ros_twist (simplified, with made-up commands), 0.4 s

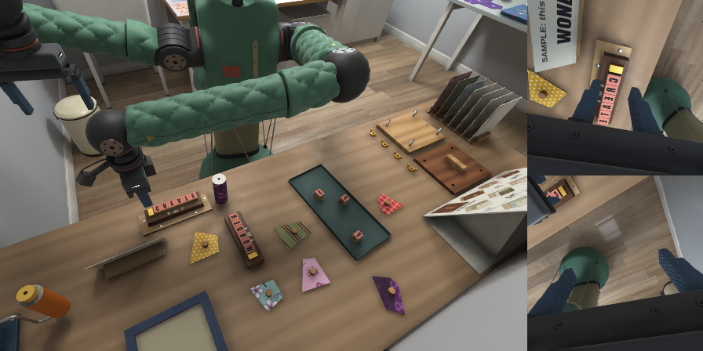R 536 -472 304, 0 0 -100, 0 -100 0, 110. L 664 -342 111, 0 0 -100, -97 -26 0, 38. Base. Camera 1091 -162 673, -61 18 -78, 22 97 5

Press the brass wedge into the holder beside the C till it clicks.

right_twist: {linear: {x: 0.000, y: 0.003, z: 0.001}, angular: {x: 0.00, y: 0.00, z: 0.00}}
right_gripper: {position: 0.110}
left_twist: {linear: {x: -0.034, y: 0.130, z: 0.101}, angular: {x: 0.00, y: 0.00, z: 0.00}}
left_gripper: {position: 0.038}
cmd_vel: {linear: {x: 0.000, y: 0.000}, angular: {z: 0.000}}
